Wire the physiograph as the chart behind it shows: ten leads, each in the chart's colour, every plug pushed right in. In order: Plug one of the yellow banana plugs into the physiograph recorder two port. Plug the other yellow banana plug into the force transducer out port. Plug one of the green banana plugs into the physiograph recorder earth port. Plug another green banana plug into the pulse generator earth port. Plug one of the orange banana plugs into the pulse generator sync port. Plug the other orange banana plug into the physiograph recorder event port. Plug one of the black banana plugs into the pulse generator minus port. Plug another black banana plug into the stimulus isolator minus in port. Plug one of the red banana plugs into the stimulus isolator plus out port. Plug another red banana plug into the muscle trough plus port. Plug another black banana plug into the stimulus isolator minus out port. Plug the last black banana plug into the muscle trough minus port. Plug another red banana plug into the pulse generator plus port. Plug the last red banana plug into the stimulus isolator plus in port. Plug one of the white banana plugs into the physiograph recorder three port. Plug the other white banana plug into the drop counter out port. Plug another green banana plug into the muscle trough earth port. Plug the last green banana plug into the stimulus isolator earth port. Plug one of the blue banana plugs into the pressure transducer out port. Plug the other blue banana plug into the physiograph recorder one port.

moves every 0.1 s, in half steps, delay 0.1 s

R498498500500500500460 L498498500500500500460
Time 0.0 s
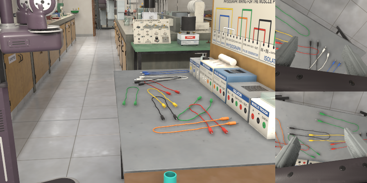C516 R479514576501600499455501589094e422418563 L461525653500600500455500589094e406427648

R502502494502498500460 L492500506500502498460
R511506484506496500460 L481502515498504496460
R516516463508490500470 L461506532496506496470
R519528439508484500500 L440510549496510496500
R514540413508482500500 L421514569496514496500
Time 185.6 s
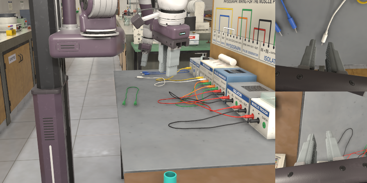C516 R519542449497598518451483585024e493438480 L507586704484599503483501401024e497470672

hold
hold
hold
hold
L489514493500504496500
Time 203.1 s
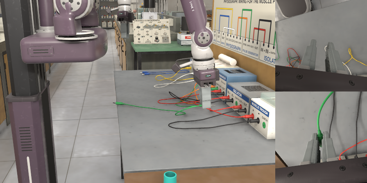C516 R559581497511599501492500600011e526462494 L485542661501598481533517593023e469434628

R509506493 B537476501
B529481501
B516489501
hold
hold
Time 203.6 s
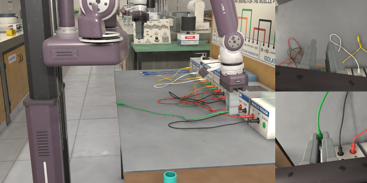C516 R577583488510600502490499600011e539462487 L503542651500598482533517593023e481434621

hold
hold
hold
hold
hold
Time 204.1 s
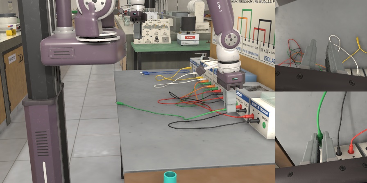C516 R576582489510599501490500600011e539462488 L501542652500598482533517593023e481434622

hold
hold
hold
hold
R516510502
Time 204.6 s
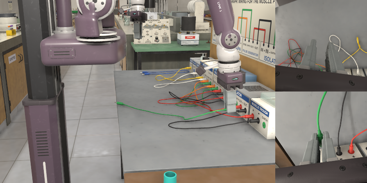C516 R575582489510599501490500600011e539462488 L501542653501598482533517593023e481434622

R536524506500498500500
R561546510
R579560512500498498500
R569552509
R544534504
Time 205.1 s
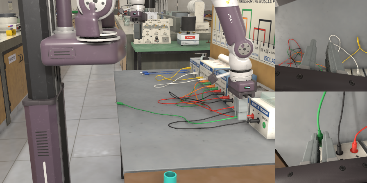C516 R589593491509600501489500599011e547479489 L501542653501598482533517593023e481434622

R518514500
R504502498
hold
hold
hold
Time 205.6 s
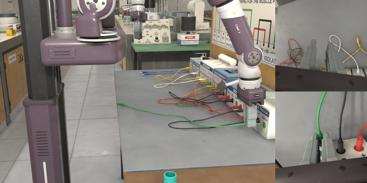C516 R593596491511599501489500599011e547482489 L501542653501598482533517593023e481434622

R506504497
R512508497500500498500
R512508497
R510502499
R508498499
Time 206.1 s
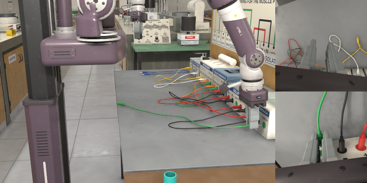C516 R596597491511599501489500599011e548485489 L501542653500598482533517593023e481434622

R510496499
R514498499
R516500500
R520498502
R522498502500500496500
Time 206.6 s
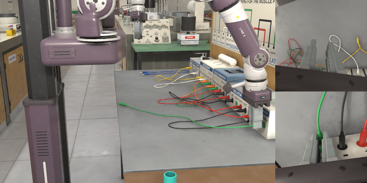C516 R599597491511599501489500599011e549487489 L501542653501598482533517593023e481434622

R520498502
R522498500
R524498500
hold
hold
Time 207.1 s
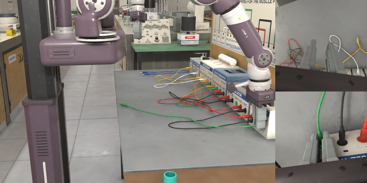C516 R601597492510599501489500599011e549489489 L500542653501598482533517593023e481434622

hold
R508498501
R502498498
R500498500
hold
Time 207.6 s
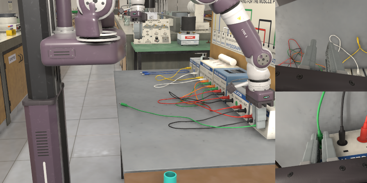C516 R601597492512599501489500599011e549488489 L501542653500598482533517593023e481434622

hold
hold
R498498498500500500500
hold
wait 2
R498498500500500500513
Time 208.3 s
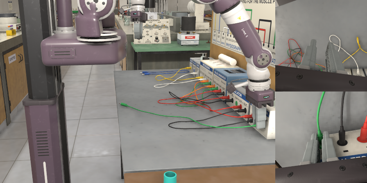C516 R601597492511599501489500599011e549487489 L501542653500598482533517593023e481434622

hold
R500498498500500498500
hold
R496494498
R492482499
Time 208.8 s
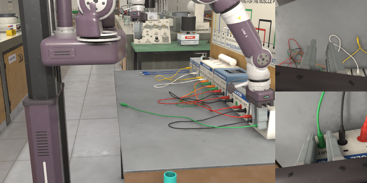C516 R601597492512599501489500599024e549487489 L501542653500598482533517593023e481434622

R483466504
R464448519
R440444540500494502500
R413458566500484502500
R397476582500468502500
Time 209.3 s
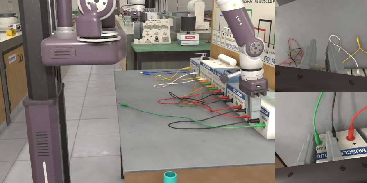C516 R592587498512599501486500599024e544471495 L501542652500598482533517593023e481434622

R393488588499446506500
R393492590499428508500
R395494590501422512500
R393496590501420514500
R391498590501420512500
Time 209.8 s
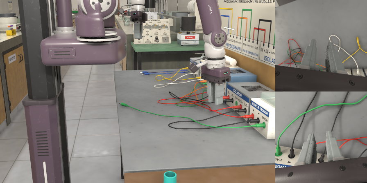C516 R562584524503600505431499572024e534463511 L501542653500598482533517593023e481434622

R389500590501418512500
R391500588501418510500
R391500588501420508500
R391502588503422506500
R391502588506420505500
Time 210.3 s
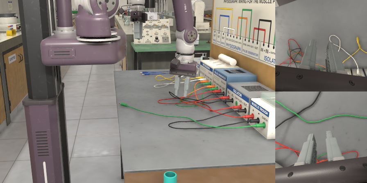C516 R537584546494600503401493515024e520462530 L501542653500598482533517593023e481434622

R391504586506420503500
R393504584508420503500
R400504579510422501500
R415502568512430499500
R441500548514446497500
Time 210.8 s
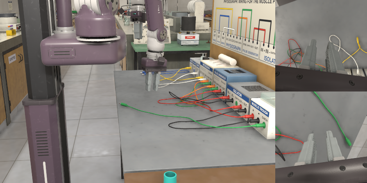C516 R510586568492600502416494447024e501464544 L501542653500598482533517593023e481434622

R465500527512466497500
R485500513
R496498504504496500500
R498498500502500500500
hold
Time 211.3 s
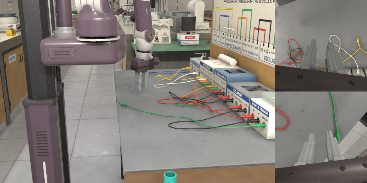C516 R504586573493599507429500430024e497464545 L501542653501598482533517593023e481434622

R498500498
B497500500
B486500500
B472501500
B463501501
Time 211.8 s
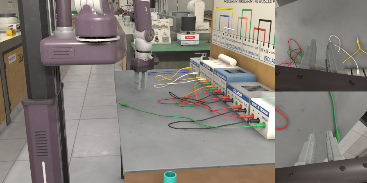C516 R502586573492599507429499430024e491464544 L499543652500598481533518593023e475434621

B464500501
B475500500
hold
hold
hold
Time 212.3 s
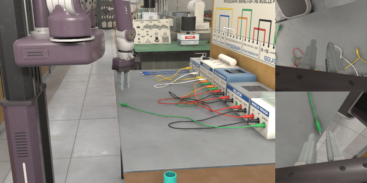C516 R487585572493600507429500430024e481465543 L483542651501598482533517593023e465434620

hold
hold
hold
hold
hold
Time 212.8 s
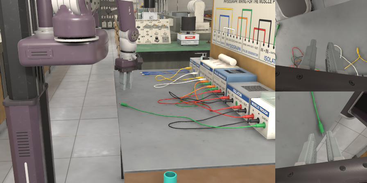C516 R488586572493599507429500430024e481464543 L484542651501598482533517593023e465434620

hold
hold
R496518502500496500500
R494540503500494500500
R493558505500494500500
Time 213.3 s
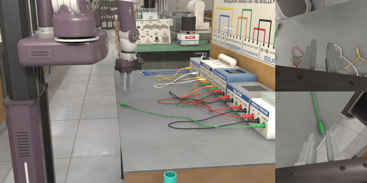C516 R488589573492599507430500429024e481468545 L485542651501598482533517593023e465434620

R495564506502494500500
R498562504502494500500
R498552502
R498534500
R500520498
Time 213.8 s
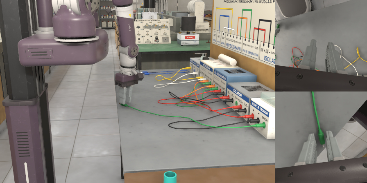C516 R487604574492599506433499426024e482482548 L485542651501598482533517593023e465434620

R500508498
R500502498500500498476
hold
hold
R498500498
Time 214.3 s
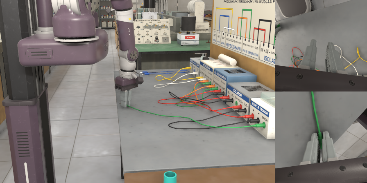C516 R487606574493600507433500426011e482483549 L485542651501598482533517593023e465434620

R498498498500500502500
R501488492496500504500
R507470487491502505500
R516442478489512505500
R526418464490526503500
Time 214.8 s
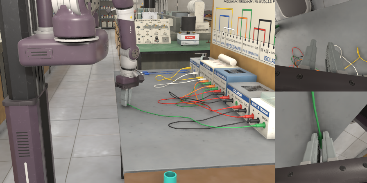C516 R488602573490599503432495427011e484477548 L485542651501598481533517593023e465434620

R539404448490548501500
R551400433492568499500
R563414416492580499500
R572432405490582499500
R578452399490580499500
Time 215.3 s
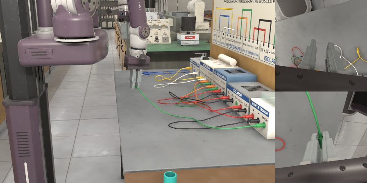C516 R501578556490600503404492473011e492455532 L485542651501598481533517593023e465434620

R583466394490582499500
R583482392492582497500
R583494392492582497500
R583506390492582497500
R586518388492582497500
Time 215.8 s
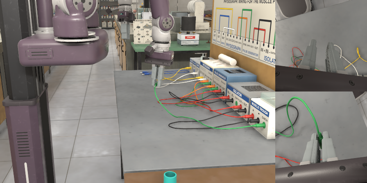C516 R523573529493600503411492546011e507451512 L485542651501598481533517593023e465434620

R585526390492582495500
R583528394493582493500
R576530399495584487500
R569528408496580481500
R551520431498562480500
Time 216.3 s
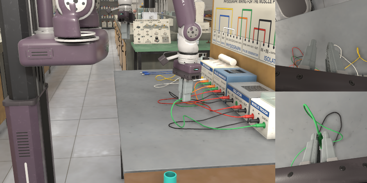C516 R546581499502600502473498596011e519459494 L485542651501598481533517593023e465434621

R530510459500538484500
R514504479499520490500
hold
hold
hold
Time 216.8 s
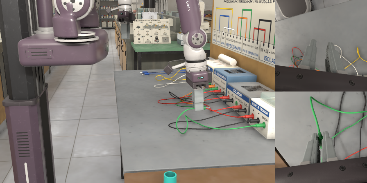C516 R550582494510599501490500600011e520460491 L485542651501598482533517593023e465434621

hold
B500501500
B503507500
B509519500
B515532500
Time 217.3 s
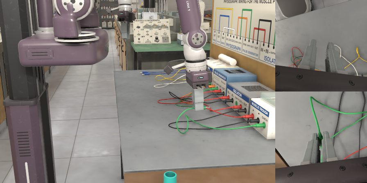C516 R551582496510599501490500600011e521460495 L485541653501598482533517593023e467434624

B519543500
B523550500
B525556500
B526557500
B525556500
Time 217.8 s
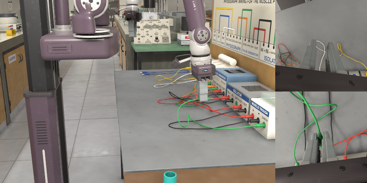C516 R561582525510599501490500600011e530460522 L495542683500598482533517593023e476434652

B523551500
B520543500
B515533500
B509521500
hold
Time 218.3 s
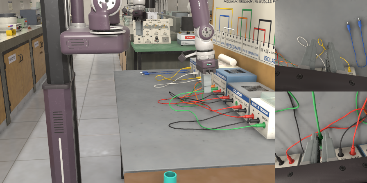C516 R569582547510600500490501600011e538460543 L503543704500598481533518593023e483433672

hold
hold
hold
hold
hold
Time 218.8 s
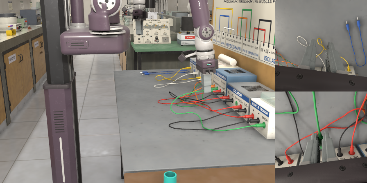C516 R568582546510599501490500600011e538460544 L503542704500598482533517593023e483434673

hold
hold
hold
hold
hold
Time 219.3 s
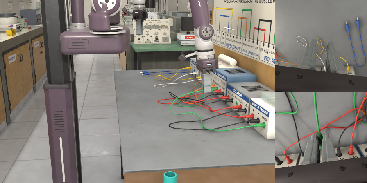C516 R568582546510599501490500600011e538460544 L503542704501598482533517593023e483434673

R514510501500500502500
R532526501500498504500
R558548504
R576560506
R564550504500500496500
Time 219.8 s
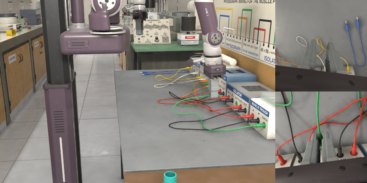C516 R580591547507600500490500599011e544472544 L503542704501598482533517593023e483434673

R540532502501500492500
R518512500
hold
hold
R498500500
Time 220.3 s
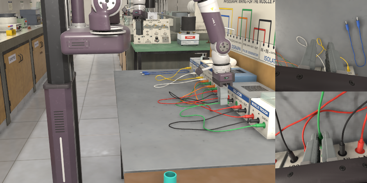C516 R585596548511599501490500599011e546477545 L503542704501598482533517593023e483434673

R500502500
R508504501
R516508502
R516506502
R512500501
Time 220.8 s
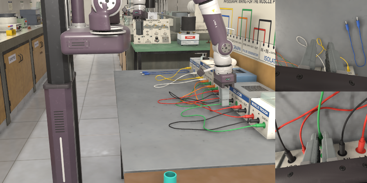C516 R588597548510599501490500599011e547480545 L503542704501598482533517593023e483434673

R508498501
R510498499
R514498499
R516498500
R520498502
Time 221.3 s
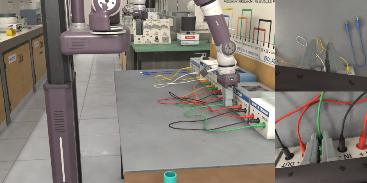C516 R591597549510599501490500599011e548482545 L503542704501598482533517593023e483434673

R522498502502498498500
R520498502
R522500502
R522500502501500494500
R520500502
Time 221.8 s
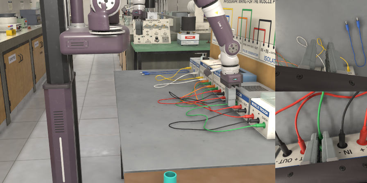C516 R594597549510600501489500599011e549484545 L502542704501598482533517593023e483434673

hold
R514498501
R508498501
R502498500
R500498500500500498500
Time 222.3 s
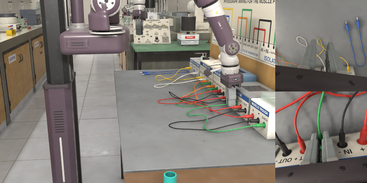C516 R594597549511599501489500599011e548483545 L503542704501598482533517593023e483434673

hold
hold
R498498498500500500500
hold
hold
hold
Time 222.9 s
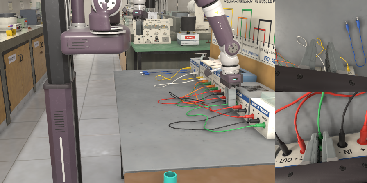C516 R594597549510599501490500599011e548483545 L503542704500598482533517593023e483434673

R498498500500500500513
hold
R498498500502498498500
hold
hold
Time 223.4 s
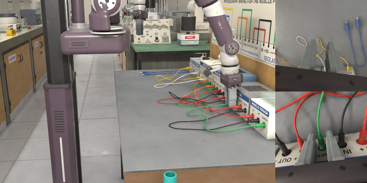C516 R594597549511599502489500599024e548483545 L503542704501598482533517593023e483434673

R496488498 L498502500502488498500
R492474497504500500500 L500506504502474498500
R479450484506500503500 L501514512504448498500
R461432466506500503500 L504522519504422498500
R444430438506498503500 L506530523506408499500
